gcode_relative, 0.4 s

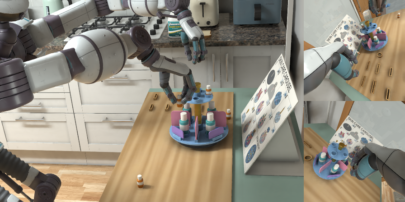R 794 -102 222, 6 2 -100, 97 22 7, 10, tips 22 41 153, 34 72 154, 9 73 154. L 812 308 215, 0 0 -100, -70 72 0, 24, tips 22 -36 153, 34 -80 155, 9 -80 154. Base. Camera 963 -1377 821, -18 89 -42, 98 16 -8

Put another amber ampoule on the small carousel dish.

T1 G91 G1 X37.1 Y56.5 Z15.3 A0.3 B-0.4 C-2.3 S0.0
T1 M100 (thumb) -1.2 2.2 -0.1
T1 M100 (index) -0.4 -1.4 -0.1
T1 M100 (middle) 0.2 -1.3 -0.4
T2 G91 G1 X0.0 Y0.0 Z0.0 A0.0 B0.0 C0.0 S24.1
